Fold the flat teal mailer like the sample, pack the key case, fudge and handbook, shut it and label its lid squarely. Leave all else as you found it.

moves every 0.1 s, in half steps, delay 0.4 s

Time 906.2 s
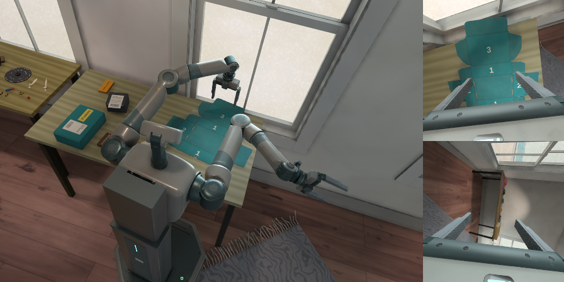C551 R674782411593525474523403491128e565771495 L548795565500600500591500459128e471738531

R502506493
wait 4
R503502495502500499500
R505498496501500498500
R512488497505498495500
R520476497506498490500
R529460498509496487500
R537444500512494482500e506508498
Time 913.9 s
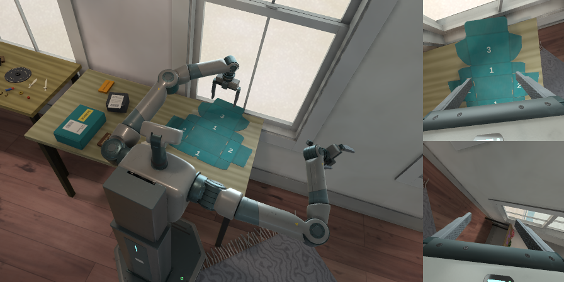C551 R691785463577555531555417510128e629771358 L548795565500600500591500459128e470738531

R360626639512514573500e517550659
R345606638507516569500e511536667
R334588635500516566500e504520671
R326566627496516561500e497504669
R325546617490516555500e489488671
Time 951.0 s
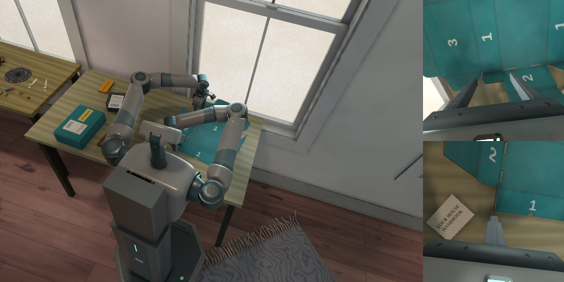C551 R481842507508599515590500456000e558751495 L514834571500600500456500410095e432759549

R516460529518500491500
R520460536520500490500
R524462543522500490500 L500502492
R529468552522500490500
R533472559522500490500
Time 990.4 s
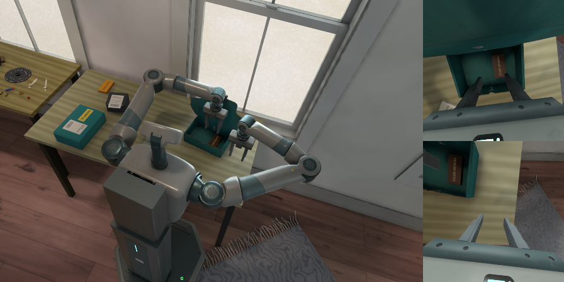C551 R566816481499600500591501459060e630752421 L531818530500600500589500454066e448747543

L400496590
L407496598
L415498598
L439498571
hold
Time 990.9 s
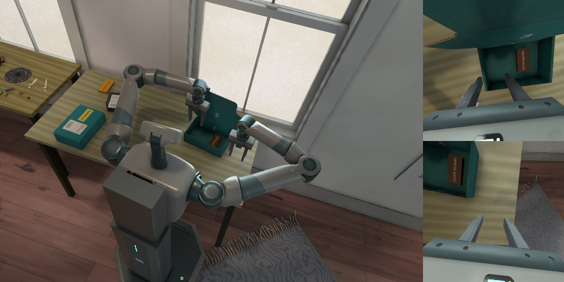C551 R566816481499600500591500459060e630752421 L507816541500600500589500454066e423747547

hold
hold
hold
hold
B500501500
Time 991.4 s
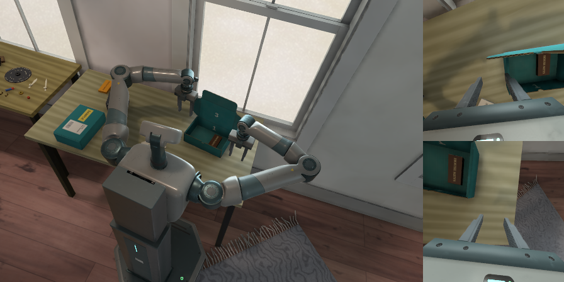C551 R566816481500600500591500459060e630752421 L492816558500600499589500454066e408750548

L501500498 B499508500
B498521499
B497536498
B496550497
B496559495
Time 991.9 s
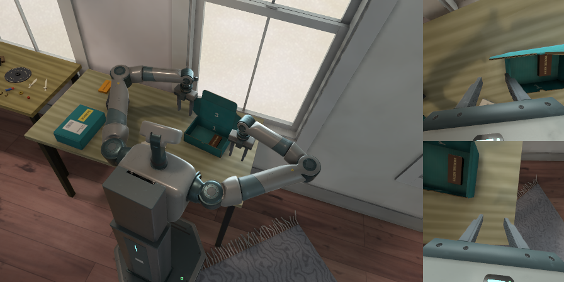C551 R566816481499600500591500459060e630752421 L491816559500600500589500454066e408750548

B496563494
B495560497
B494553499
B494541500
B496527500
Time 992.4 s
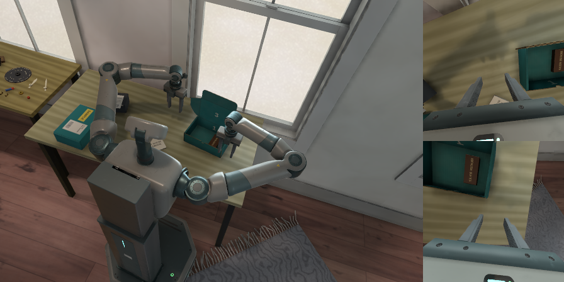C551 R548815486500600500591500459060e611752427 L473815564500600500589500454066e390750554

B499513501
hold
hold
hold
hold
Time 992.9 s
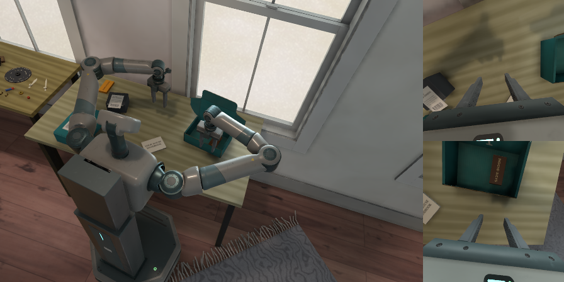C551 R524816493500600500591500458060e587752435 L451816572500600500588500453066e367751563

hold
hold
hold
hold
R459500510500510500509 L462498521500498500504
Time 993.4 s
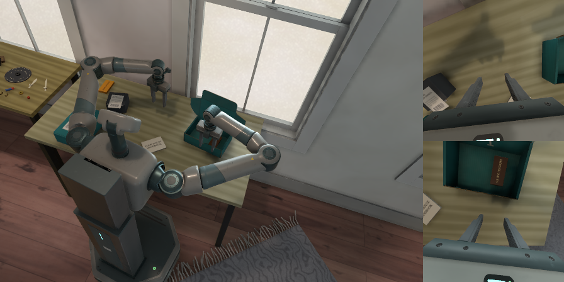C551 R525816494499600500591501458060e586752436 L451816573499600500588500453066e367751564

R417500522500520500518 L424500547500494500508
R381500535500528500500 L391502569500492500500
R368500539500532500510 L379504577499492498504
R366502539500532500500e426466632 L377502578500492500500e410512483
R369502536500532500509 L380500575500492500503e417508480
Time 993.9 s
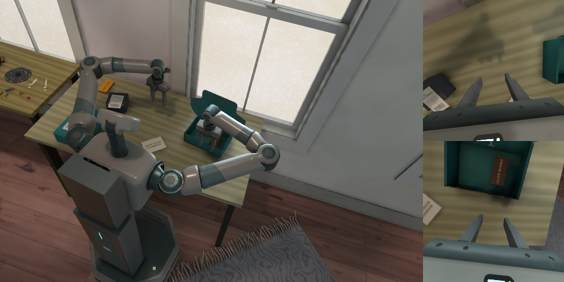C551 R524816494499600500590501457064e586752437 L450816573499600500588501453069e366751564

R369502536500532500500 L380500575502492501500
R369502536500534500509 L378500575502492501504
R367504537500534500500 L378502575502492501500
R367504537502532501509 L378500575500492500504
R369504536502532501500 L380500575500490500500
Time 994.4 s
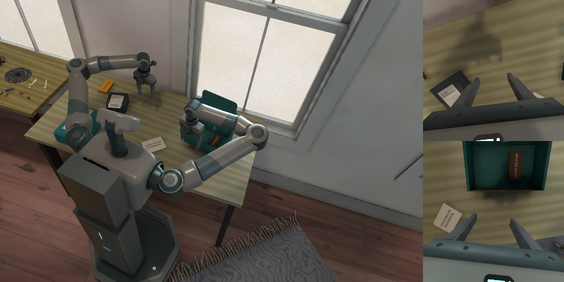C551 R497817503500600500578500438097e570744467 L426816590500600499591500459081e345754560

R369502536502532501509 L380500575500490500504e458508483
R371502536501532502500 L380502575501490502500e464506483
R377506534501530502500 L381500577502492501504e471504488
R403522526501524502500 L383500576502492501500e478506490
R434536517501516502500 L382500574502492501503
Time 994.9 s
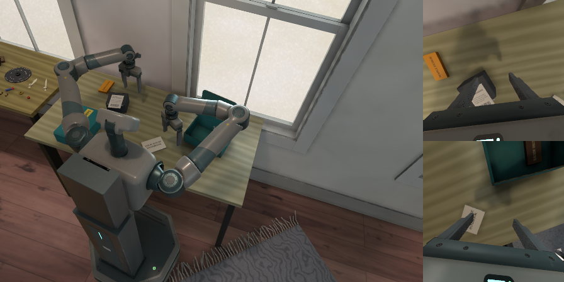C551 R471818511501600500562500422124e549740488 L402817605500600499593499464093e332757556

R467534508 L382500574501492502500
R486520502502504501500 L382498574502492501504
L382500574502492501500
L385504571502492501500
L408520556
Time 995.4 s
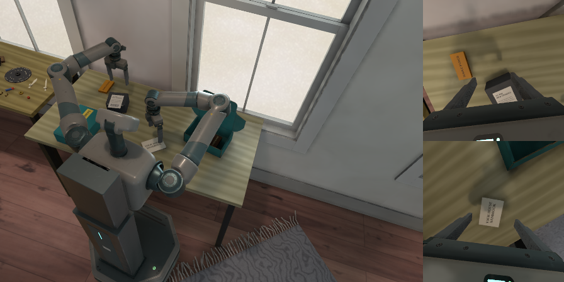C551 R451821516501600499548499413124e533740498 L381818619500600499595499469100e327758553

L438534539501496502500e525512514
L468532520
hold
L496504501502498501500
R501498498 L499498498
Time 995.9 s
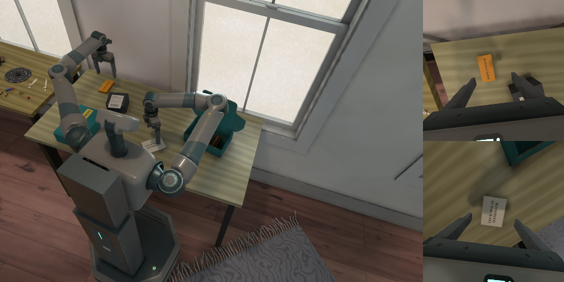C551 R449823517500600500547500412124e531741500 L357820634501600499597499474104e329761554

hold
hold
hold
hold
R501496498 L501494498
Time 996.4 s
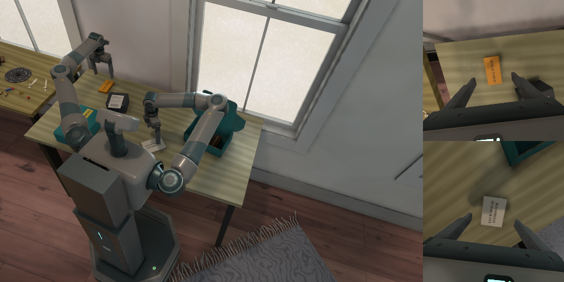C551 R450823517500600500547500412124e531741500 L354823636500600500597500475104e329761555

hold
hold
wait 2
R499540498 L501538496
R499582496498502501496 L499582496500500500496
R499620496 L498620494
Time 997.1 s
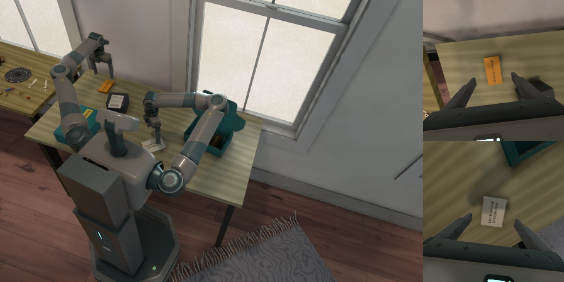C551 R450823517500600500547500412124e532741500 L354823637500600500597500475104e329761555

R497628497e491584526 L499630496500500500496
R499606496e491568519 L499606496
R498574494e491546513 L501572496502500499496
R501540496 L501536496
L501514496502500499496
hold
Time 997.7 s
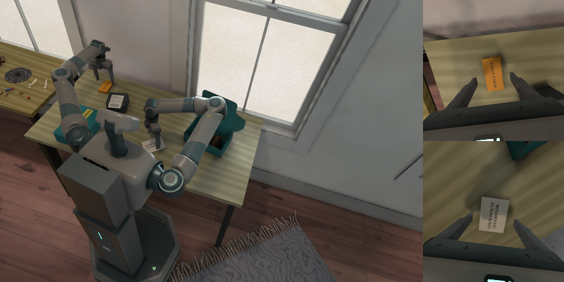C551 R449838517500600499546499411120e531751503 L354838636500600500597500475096e328768555

R501500498502500499496 L501498498500500500496
hold
R501498498500500500496 L501496498500500500496
hold
R501498498500500500496 L501496498500500500496
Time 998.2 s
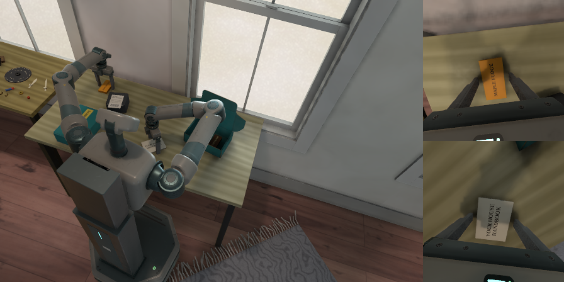C551 R449848517500600499546499411120e530756504 L354848636500600500597500475088e328772555

hold
R501498498500500500496 L501496498500500500496
hold
R499498498500500500496 L501498496500500500496
hold
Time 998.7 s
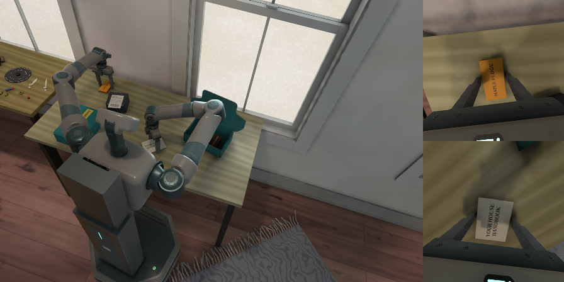C551 R449848517500600499546500411107e530756504 L354848636500600500597500475076e328773555

R499498498500500500496 L501498496500500500496
hold
R501498498500500500496 L501496498500500500496
hold
R501498498502500499496 L501496498500500500496
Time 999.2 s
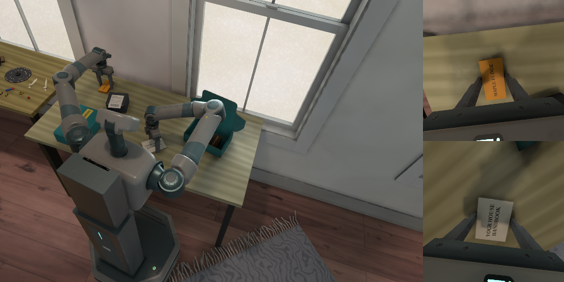C551 R449848517500600499546499411099e530756504 L354848636500600500597500475068e328773555

hold
L501496498500500500496
R501500498500500500500 L501496498500500500505
hold
hold
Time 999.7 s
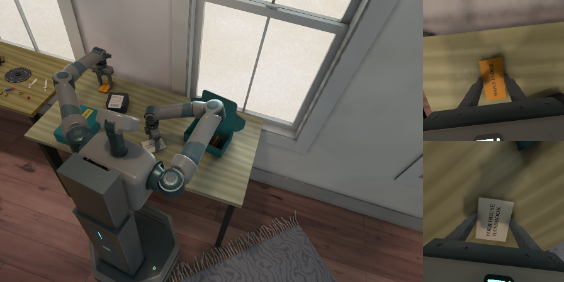C551 R449848517500600499546500411094e530756504 L354848636500600500597500475059e328773555

hold
R501466498 L501462496
R507434496 L506426492e501466498
R532414489 L522398475
R562416476 L544390452500502500500
R596432466 L567398430501504502500
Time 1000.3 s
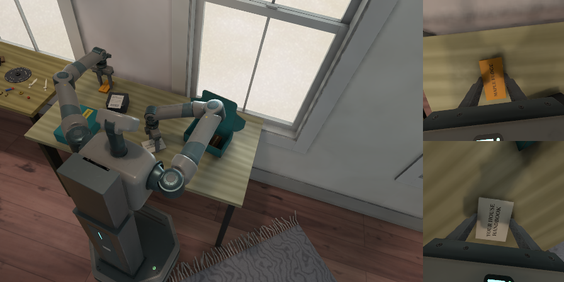C551 R449847517500600499546499411094e530756504 L354848636500600499597500475059e328772555

R617450459 L582408416500504500500
R629462456 L592414408500506500500e478464483
R635468454 L595418404
R637468454 L599422402498506499500
R636470452e609490383 L603430403
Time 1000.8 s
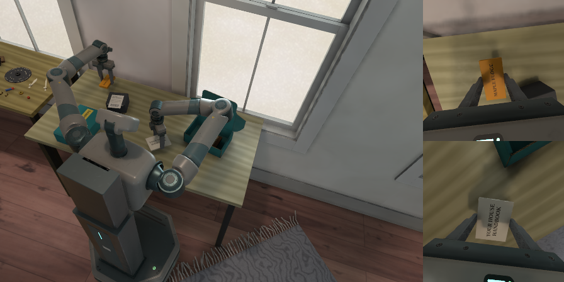C551 R459834514500600500546500411094e538748498 L361830630500600500597500474059e324765553

R634470452 L610442405498506499500
R634470452 L619452409
R635468454 L626464411498506501500e548478523
R637470454 L631472414e560472526
R637470454 L632478418498506501500
